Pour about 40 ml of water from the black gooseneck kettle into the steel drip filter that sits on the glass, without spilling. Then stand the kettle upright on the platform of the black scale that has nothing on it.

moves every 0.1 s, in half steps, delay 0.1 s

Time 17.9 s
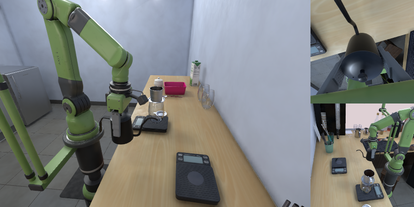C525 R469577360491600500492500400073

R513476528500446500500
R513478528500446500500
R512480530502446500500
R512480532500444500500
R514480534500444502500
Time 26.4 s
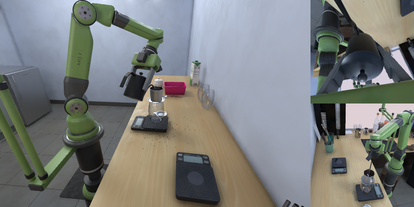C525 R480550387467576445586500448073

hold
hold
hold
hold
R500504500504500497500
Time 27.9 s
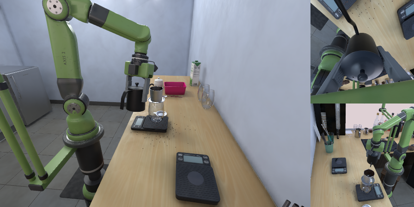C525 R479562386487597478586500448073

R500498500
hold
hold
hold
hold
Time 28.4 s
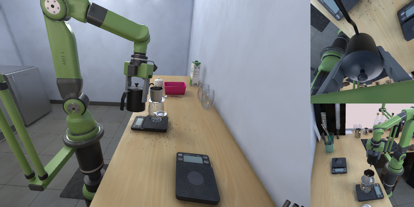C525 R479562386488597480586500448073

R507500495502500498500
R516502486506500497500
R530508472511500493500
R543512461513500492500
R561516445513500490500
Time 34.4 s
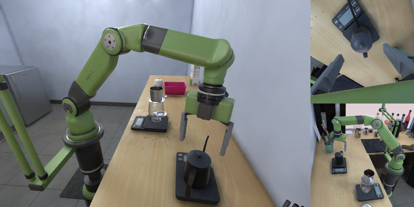C525 R532573333495600492585500448104

hold
hold
hold
hold
hold
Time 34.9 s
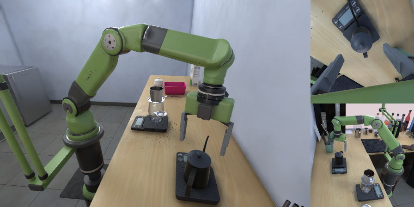C525 R532573333495600492585500448104

hold
hold
hold
hold
hold
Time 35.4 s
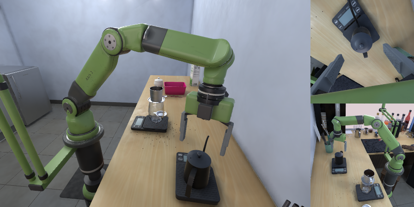C525 R532573333495600492585500448104

hold
hold
hold
hold
hold
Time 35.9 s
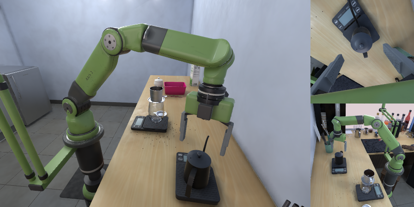C525 R532573333495600492585500448104

hold
hold
hold
hold
hold
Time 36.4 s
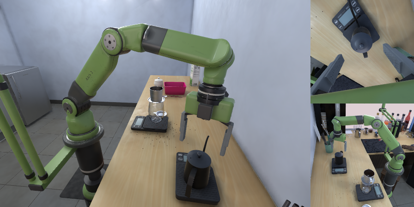C525 R532573333495600492585500448104

hold
hold
hold
hold
hold
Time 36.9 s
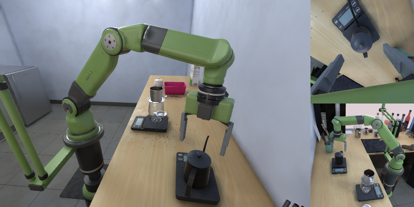C525 R532573333495600492585500448104

hold
hold
hold
hold
hold
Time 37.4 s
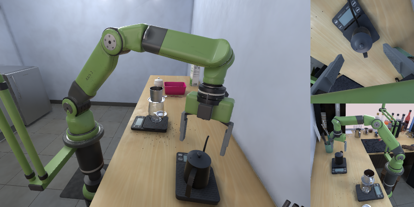C525 R532573333495600492585500448104

hold
hold
hold
hold
hold
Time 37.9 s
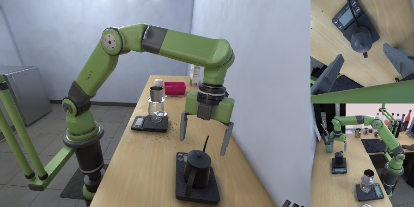C525 R532573333495600492585500448104

hold
hold
hold
hold
hold
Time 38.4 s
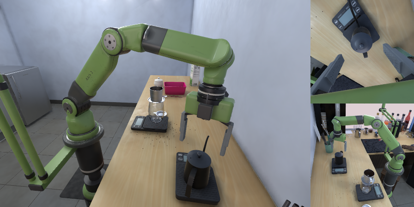C525 R532573333495600492585500448104

hold
hold
hold
hold
hold
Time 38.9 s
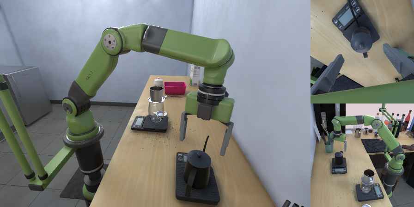C525 R532573333495600492585500448104

hold
hold
hold
hold
hold
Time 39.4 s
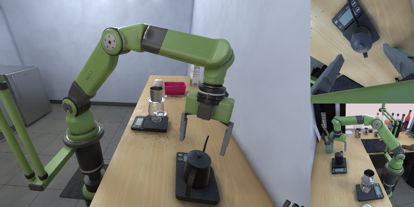C525 R532573333495600492585500448104

hold
hold
hold
hold
hold
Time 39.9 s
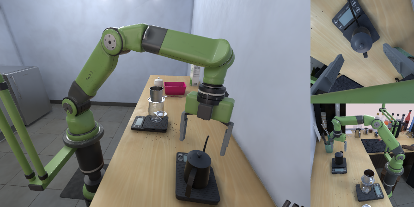C525 R532573333495600492585500448104

hold
hold
hold
hold
hold
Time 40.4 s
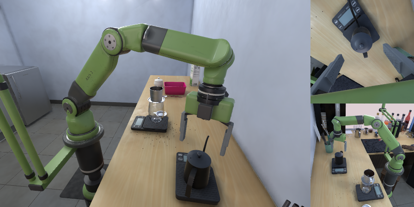C525 R532573333495600492585500448104

done
